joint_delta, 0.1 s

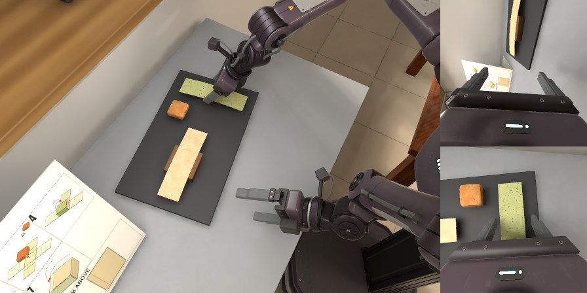R joints 106 62 -118 97 -56 -18 -41, 594 -373 46, 48 -15 -87, -29 -96 0, 74. L joints 130 -6 -136 128 -56 -54 -61, 493 5 114, 88 -22 -42, -41 10 -91, 110. Torso joints 694. Base. Camera 574 264 835, -1 -49 -87, -100 -4 3

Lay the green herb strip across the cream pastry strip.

R500500500500500500500475 B500500500
